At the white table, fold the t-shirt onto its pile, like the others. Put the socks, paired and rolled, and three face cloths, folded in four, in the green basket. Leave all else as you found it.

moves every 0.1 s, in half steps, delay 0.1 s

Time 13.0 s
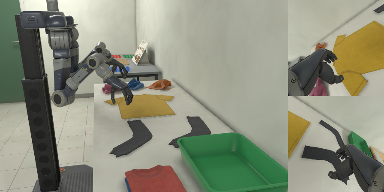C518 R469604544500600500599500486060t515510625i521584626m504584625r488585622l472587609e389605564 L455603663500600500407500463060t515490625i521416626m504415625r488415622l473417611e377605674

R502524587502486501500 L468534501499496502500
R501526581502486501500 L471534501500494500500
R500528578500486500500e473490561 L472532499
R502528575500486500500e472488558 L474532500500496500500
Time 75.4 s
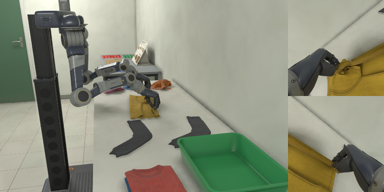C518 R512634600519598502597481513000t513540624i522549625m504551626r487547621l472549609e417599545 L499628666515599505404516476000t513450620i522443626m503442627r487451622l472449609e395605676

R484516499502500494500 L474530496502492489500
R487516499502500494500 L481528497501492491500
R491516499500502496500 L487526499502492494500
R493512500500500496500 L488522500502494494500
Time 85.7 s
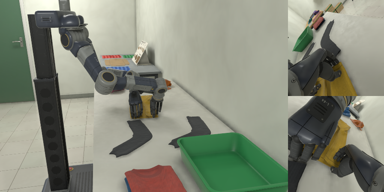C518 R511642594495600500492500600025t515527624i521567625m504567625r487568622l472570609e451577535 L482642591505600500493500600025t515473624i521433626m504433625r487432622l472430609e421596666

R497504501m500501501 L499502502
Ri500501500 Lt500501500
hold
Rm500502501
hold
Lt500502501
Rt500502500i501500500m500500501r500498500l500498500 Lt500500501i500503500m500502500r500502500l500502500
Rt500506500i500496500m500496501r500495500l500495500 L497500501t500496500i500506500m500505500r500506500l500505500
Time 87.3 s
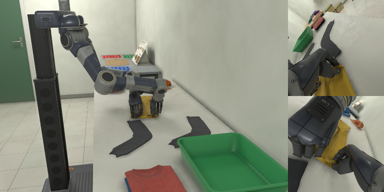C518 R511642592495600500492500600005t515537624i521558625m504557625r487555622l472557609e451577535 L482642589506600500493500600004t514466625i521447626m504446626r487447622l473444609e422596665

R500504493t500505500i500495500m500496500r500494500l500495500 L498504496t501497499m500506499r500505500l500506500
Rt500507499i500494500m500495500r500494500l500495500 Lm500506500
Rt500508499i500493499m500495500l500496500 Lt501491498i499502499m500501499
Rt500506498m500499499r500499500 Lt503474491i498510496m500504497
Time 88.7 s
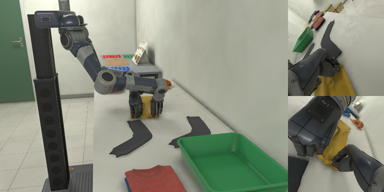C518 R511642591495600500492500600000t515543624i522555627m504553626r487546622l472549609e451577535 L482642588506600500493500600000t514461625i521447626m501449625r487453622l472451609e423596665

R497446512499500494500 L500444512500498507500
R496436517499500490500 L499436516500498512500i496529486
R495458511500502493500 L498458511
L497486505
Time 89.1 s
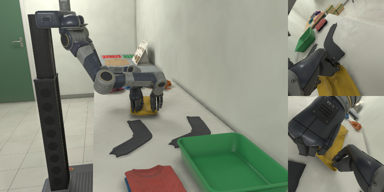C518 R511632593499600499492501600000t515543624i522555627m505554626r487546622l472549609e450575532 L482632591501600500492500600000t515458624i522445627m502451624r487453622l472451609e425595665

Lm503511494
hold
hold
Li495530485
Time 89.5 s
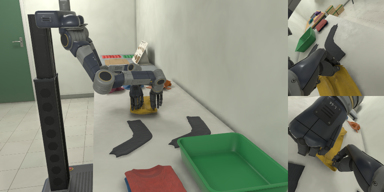C518 R511631593500600499493501600000t515543624i522555627m505554626r487546622l472549609e449575531 L482631591500600500492500600000t516458624i523446627m504451625r487453622l472451609e425594665

R497498501
hold
hold
R497470519502498497500e509490496 L497472519500500504500
R496442540503498492500e513484494 L497444538497500508500
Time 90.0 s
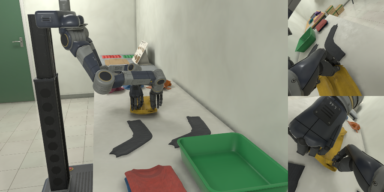C518 R511630594500600500493500600000t515543624i522555627m505554626r487546622l472549609e449575531 L482630591500600501493499600000t516458624i523446627m505450625r487453622l472451609e425594665

R494434546503500492500e515482498 L497434546498500506500
R495438544502500494500 L497438546500502507500
R494444546500500493500 L498444548500502507500
R496448552500502493500 L498448551500500507500
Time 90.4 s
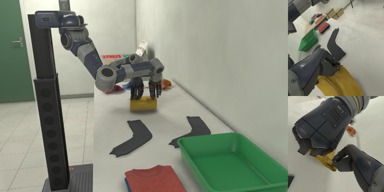C518 R511616603505600501492500600000t515543624i522555627m505554626r487546622l472549609e452571530 L482616601494600499493500600000t516458624i523446627m505450625r487453622l472451609e427594668

R494452558502502494500 L497452557500500507500
R494456562502500494500 L495458563500500507500
R494462565500500493500e534480524 L496464566500502507500
R494468569500500493500e536480530 L496468569500502507500m500513493
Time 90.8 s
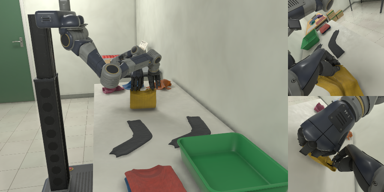C518 R510606616510599501493499600000t515543624i522555627m505553626r487546622l472549609e458569534 L481606614489599499493500600000t516458624i523446627m505450625r487453622l472451609e429593671

R494476572502500494500e532484535 L496474573500500507500
R493480574502500494500 L495482575500500507500
R493488574500502493500 L495488575498502506500
R493494574500502493500 L496494578500502507500e503498533
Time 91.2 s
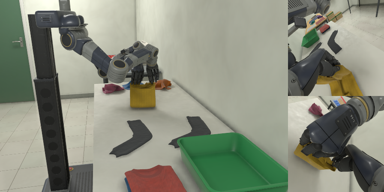C518 R509601632515599501493500600000t515543624i522555627m505553626r487546622l472549609e465564541 L481601630484599499494500600000t516458624i523446627m505450625r487453622l472451609e430592676

R495500575502500494500 L496500578500500507500e503498547
R495506575503500492500 L497508576500500507500e499496554
R493514574501500491500 L495514575500502507500e495494556
R493520571500502493500 L496520573500502507500e492494557
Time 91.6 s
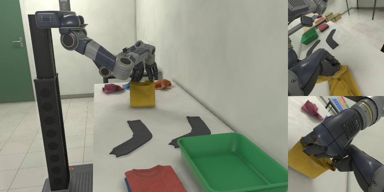C518 R509602649520598502494500600000t515543624i522555627m505553626r487546622l472549609e471563552 L480602647479598498494501600000t516458624i523446627m505450625r487453622l472451609e429592685

R494526569502502494500 L496526569500500507500e489494555
R494532565502500494500 L496532566500500507500e487492551
R495538561501500491500 L496538562501500506500e485492550
R494542558501500491500 L497544557501500506500e486490548
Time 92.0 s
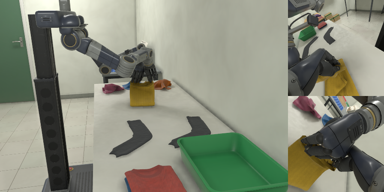C518 R508609664525597501494500600000t515543624i522555627m505553626r487546622l472549609e473564564 L479609663474597498495500600000t516458624i523446627m505450625r487453622l472451609e427591697

R493548552502500494500 L496548554500502507500e488488545
R493552548502500494500 L498552551500502507500e491486540
R492556542501500491500 L499558542500500507500e496488526
R491558537501500491500 L501560536500500507500
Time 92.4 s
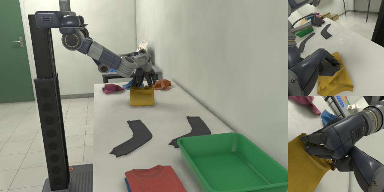C518 R509620676529596501495500600000t515543624i522555627m505553626r487546622l472549609e473566575 L479620675471596499496500600000t516458624i523446627m505450625r487453622l472451609e423589707

R488562530502500489500 L501564532501500510500
R487560525502498489500 L502562523501500510500
R486536515 L504538512
hold
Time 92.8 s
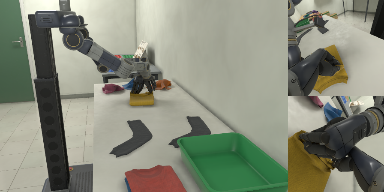C518 R509632682532595500497501600000t515543624i522555627m505553626r487546622l472549609e469570583 L478632681468595499496500600000t516458624i523446627m505450625r487453622l472451609e421589708

hold
L504498498
hold
hold
hold
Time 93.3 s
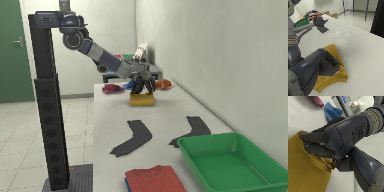C518 R509634682532595501497500600000t515543624i522555627m505553626r487546622l472549609e469571584 L478634682469595499496500600000t516458624i523446627m505450625r487453622l472451609e421590708

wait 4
R488500504495496497500 L504500500491498506500
R488504507487496501500 L503504502483498501500
R490504508483496501500 L501504503481498500500
R493502507485498502500 L499504502482500498500
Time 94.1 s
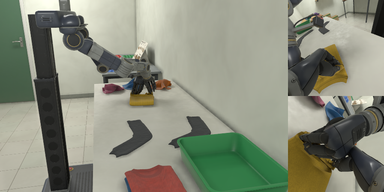C518 R508635683530595496496505600000t515543624i522555627m505553626r487546622l472549609e469569588 L478635682470595493496506600000t516458624i523446627m505450625r487453622l473451609e420590708

R493500503490498501500 L500502500488500500500
hold
hold
hold
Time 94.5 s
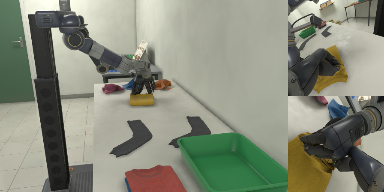C518 R508635684528595489495513599000t515543624i522555627m505553626r487546622l472549609e469566593 L478635682472595485495514599000t516458624i523446627m505450625r487453622l472451609e419590708

hold
hold
hold
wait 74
R498498496501502510500 L498498496502500489500
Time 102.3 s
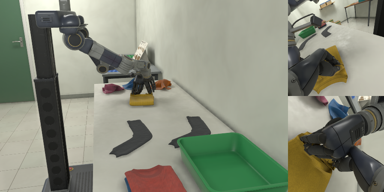C518 R508635684529595489495513599000t515543624i522555627m505553626r487546622l472549609e469566593 L478635682472595485495514599000t516458624i523446627m505450625r487453622l472451609e419590708

R499500497502504523500 L496500495505500477500
R502500497502504527500 L494500494506498473500
R502500497502504527500 L496500495505498470500
R502500497502504527500 L495502497505498470500
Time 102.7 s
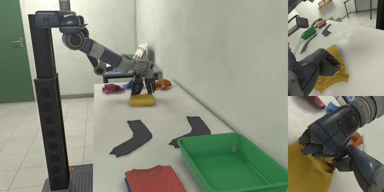C518 R508636684515598489495512599000t515543624i522555627m505553626r487546622l472549609e468566597 L478636682486598487496512599000t516458624i523446627m505450625r487453622l472451609e413594707

R501502498501504524500 L495502497506498473500
R498500499500502514500 L497500498504498483500
hold
hold
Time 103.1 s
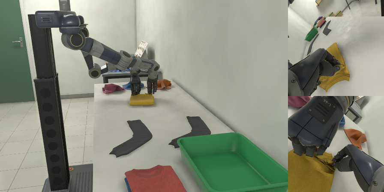C518 R508637684498599489496511599000t515543624i522555627m505553626r487546622l472549609e466563606 L478636682504599490497510599000t516458624i523446627m505450625r487453622l472451609e405598702

R499498494500500500500
L499498497
hold
hold
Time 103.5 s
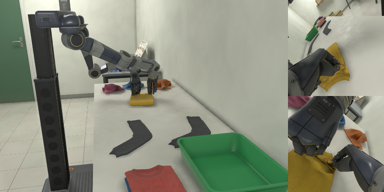C518 R508637684497599489496511599000t515543624i522555627m505553626r487546622l472549609e466563606 L478636682505599491497510599000t516458624i523446627m505450625r487453622l472451609e405598702

hold
R496496495
R495496492 L499498494
hold
hold
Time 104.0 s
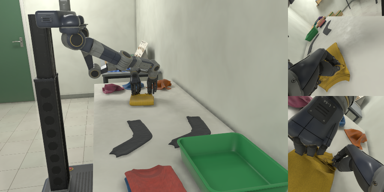C518 R507636683497599489496511599000t515543624i522555627m505553626r487546622l472549609e466563605 L478636682505599491497510599000t516458624i523446627m505450625r487453622l472451609e405598702

hold
R497500498506500502500 L498500499506500499500
R497500498512500503500t505533482i498479490m500491495r500504500l500503500 L498500499512500500500t504467482i496523489m500507495r500497500l499497500
R497500498513500501500t502510494i499497497m499502497r500511501l499511501 L498500499513500501500t501490494i498504497m499495498r500492500l498489501
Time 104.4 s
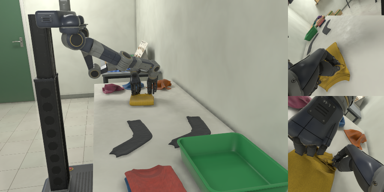C518 R507637683496600492496508600000t515543624i522555627m505553626r487547622l472549609e467564604 L478637682505600493497507600000t516458624i523446627m505450625r487453622l472451609e405598702

R498500499513500501500t501488500i500511500m499511499r500521502l499519501 L498500499513500501500t499511500i498492499m499485501r499483500l500483500
R497498501515500502500t501482501i501513500m500513500r500513500l500514500 L497500501513500501500t499517501i498486500m499486501r500487500l500486500
R497500501513500501500t501480501i500511499m500511501r501508499l501506499 L498498503513500501500t499519502i499488499m499486501r501491499l501493499
R498498503512500500500t500490500i500504498m500505500r500504498l501504499 L497498505513500501500t500510501i500494499m500494500r501494500l501495499
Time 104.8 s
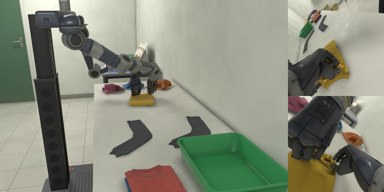C518 R507637684495600501496498600013t515535624i521564626m504563625r487564623l471565610e466567600 L478637682504600502497498600012t515465624i521438626m504438625r487438622l472435610e405598702

R496498507509500501500t500498500i500499499m500501500r500503499 L497500508511500502500t500502500i500500499m500498500l501497500
R496498514m500499500 L496500514m500501500
R493500522 L495500523i500501500
R494500525 L494502527t500499500
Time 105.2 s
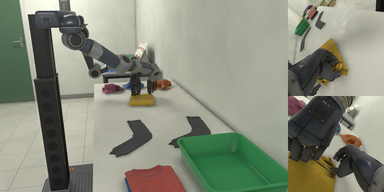C518 R507637687494600508496492600026t515526624i521567625m504567625r487567621l472569609e465568601 L478637686503599510497490599026t515474624i521432625m504433625r488433622l473430609e405598703

R494500525 L493502526
R493498519 L494500525
R492498512 L496500521e500494514
R495498504 L497500512
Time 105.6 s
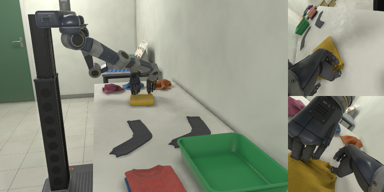C518 R506638693494600507496492600025t515526624i521567625m504567625r487567621l472569609e463564610 L477637692503600509497491600025t515473624i521433625m504433625r488433622l473431609e405598704

R496496500501500498500
hold
hold
R495484490t500498500i500503500m500503500r500503500l500503500 L496488500500492500500
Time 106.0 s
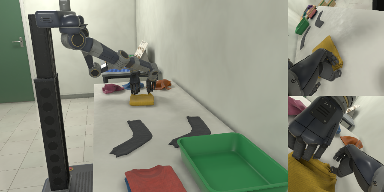C518 R506637694495600508496492600025t515526624i521567625m504567625r487567621l472569609e462563612 L477638693503600509497491600025t515473624i521433625m504433625r488433622l473431609e405597705

R491470485503502499500t500495500i500505500m500505500r500505500l500505500e526526433 L495478504498484499500
R487466473e529522424 L495470504498480499500
R482468465e521518430 L491466504498478499500
R482470458501500498500 L488464507498474499500
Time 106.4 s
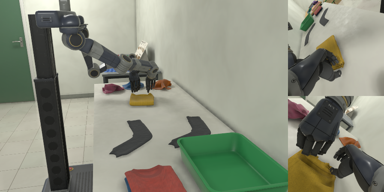C518 R504632690495599509497491600034t515522624i521571625m504572625r487572621l472574609e467567599 L476633694502600509485492598025t515473624i521433625m504433625r488433622l473431609e403598704

R481474452 L486462510497472501500
R482476446503502499500 L484460511497470501500
R483480442 L482460510498468499500
R483484437503500499500 L477460509498468499500
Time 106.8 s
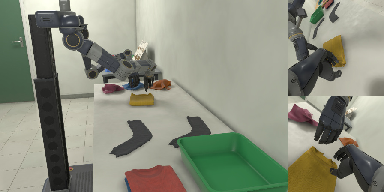C518 R501627679497599510498490599035t515522624i521572625m504572625r487572621l472574609e468572583 L473624697501600507463494593025t515473624i521433625m504433625r488433622l473431609e399600702

R483488434501500498500 L475460510496466500500
R483492434501502498500e484516435 L473460509496466500500
R483496434e480516438 L470462510497468501500
R484498435503500499500e474518443 L467466507497468501500
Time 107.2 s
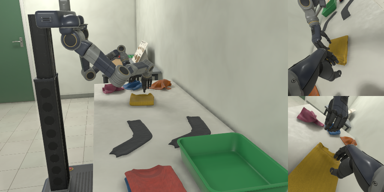C518 R497625665498599512498488599035t515522624i521572625m504572625r487572621l472574609e465577567 L468616699500600504440497580025t515473624i521433625m504433625r488433622l473431609e395602697

R485500438 L466470505498468499500
R485504441500502500500 L466472502498470499500
R488508445500502500500 L464476501497472501500
R490510449501502498500 L466482497497474501500
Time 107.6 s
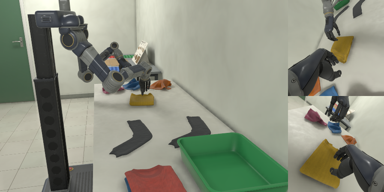C518 R494625651499599513499487599035t515522624i521572625m504572625r487572621l472574609e458582555 L460609700500600502423499563025t515473624i521433625m504433625r488433622l473431609e391603690

R490512453 L469486497497476501500
R490514463 L471488493498478499500
R495514471501500498500 L475492494498482499500
R495508482 L486496496
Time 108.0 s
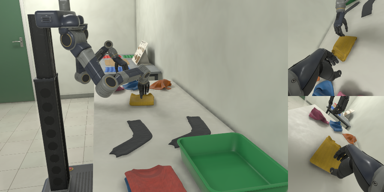C518 R493628642500599514500486599035t515522624i521572625m504572625r487572621l472574609e450586548 L454606699500600500412500548025t515473624i521433625m504433625r488433622l473431609e387604681

hold
hold
hold
hold
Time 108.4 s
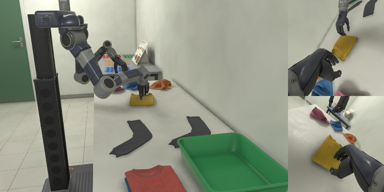C518 R492629641500599514500486599035t515522624i521572625m504572625r487572621l472574609e448587547 L453606699500600500411500547025t515473624i521433625m504433625r488433622l473431609e387605679

hold
R500500500
hold
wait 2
R498532506e503502507
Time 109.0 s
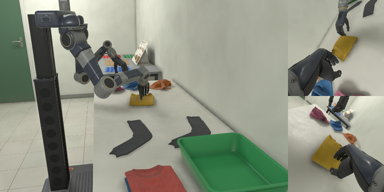C518 R493629641500599514500486599035t515522624i521572625m504572625r487572621l472574609e448587547 L453606699500600500412500547025t515473624i521433625m504433625r488433622l473431609e387605679

R499560509499500502500
R497550508
R500526504
R499516502
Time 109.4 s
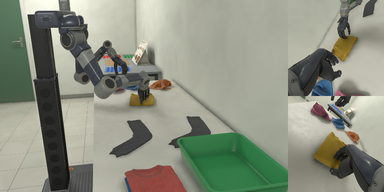C518 R493638642499599514500486599035t515522624i521572625m504572625r487572621l472574609e448588549 L453606699500600500412500547025t515473624i521433625m504433625r488433622l473431609e387605679

R497514501
R497510501
hold
hold
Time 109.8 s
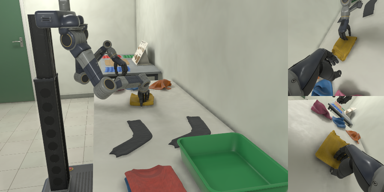C518 R493641643499599514500486599035t515522624i521572625m504572625r487572621l472574609e447589550 L453606699500600500412500547025t515473624i521433625m504433625r488433622l473431609e387605679

hold
Rr500501500
R498500499
R498502499
Ri500501500
Ri500501501
R498502499m500501500
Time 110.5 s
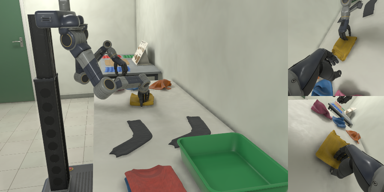C518 R493642643500599514500486599035t515521624i521572625m504572625r487573621l472574609e447589551 L453606699500600500412500547025t515473624i521433625m504433625r488433622l473431609e387605679

hold
Rr501500501
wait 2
R498502503t500505500i500493499m500495500r500495500l500495500
R498502506r499494500
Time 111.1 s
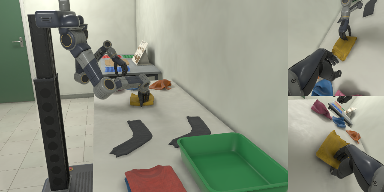C518 R493642643500599514500486599036t515521624i521572626m504572625r488573622l472574609e447589551 L453606699500600500412500547025t515473624i521433625m504433625r488433622l473431609e387605679

R498502506t500505500i500493500m500495500r499494500l500495500
R500502504t500504500i500495500m500495500r500494500l501495500
R500502504t500504500i500495500m500496500r500494500l501494500
Rt500505500i500494500m500495500r500494500l500495500
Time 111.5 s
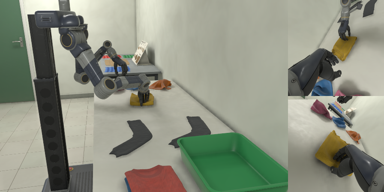C518 R493642644500599514500486599023t515527624i521565626m504566625r487566622l472568609e448589551 L453606699500600500412500547025t515473624i521433625m504433625r488433622l473431609e387605679

R499504502t500505500i500494500m500495500r500494499l500495500
R498504503t500505500i500493500r500493499l500495500
R500504504t500506499i500492499m500495500r500494499l500495500
R500504504t500507499i500492499m500495500r500495500l500495500
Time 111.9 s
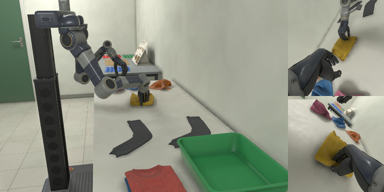C518 R493642645500599514500486599014t515530625i521559626m504560625r487559622l472561609e448589552 L453606699500600500412500547025t515473624i521433625m504433625r488433622l473431609e387605679

Ri500492499m500495500r500495500l500495500
R499506502t500506500i500493499m500495500r500495500l500494500
Rt500501500i500497499m500495500r500494500l500494500
Rm500495500r500494500l500495500
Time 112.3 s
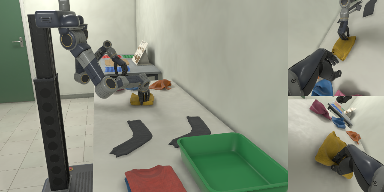C518 R493642646500599514500486599007t515533625i521554627m504556625r487554622l472555609e449589553 L453606699500600500412500547025t515473624i521433625m504433625r488433622l473431609e387605679

Rm500494500
Rm500494500
Rt501515496i499493497m500498498
Rt503532488i498485493m501494495
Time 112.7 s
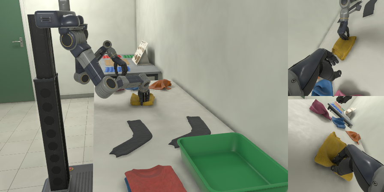C518 R493642647500599514500486599006t514530626i521550626m504550626r487549622l472550610e449588553 L453606699500600500412500547025t515473624i521433625m504433625r488433622l473431609e387605679

Rt506545478i497478489m501491494
Rt507548475i496477488m501489494
Ri495478488
Rm501488493
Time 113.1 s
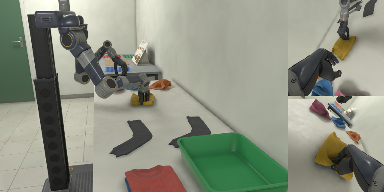C518 R493642647500599514500486599001t515533625i522549625m504550625r487548622l472549609e449588553 L453606699500600500412500547025t515473624i521433625m504433625r488433622l473431609e387605679

R498502499i496475486
R497490501
R498476503t507545475m503488494
R499462509497500501500
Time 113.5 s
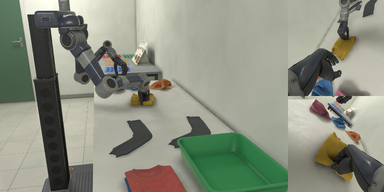C518 R493641647500599514500486599001t514534625i522551626m502550625r487548622l472549609e449588553 L453606699500600500412500547025t515473624i521433625m504433625r488433622l473431609e387605679

R499452513496500500500 L496498500
R498448515m502487493
R498444518497500501500e533474504
R499440521496498500500
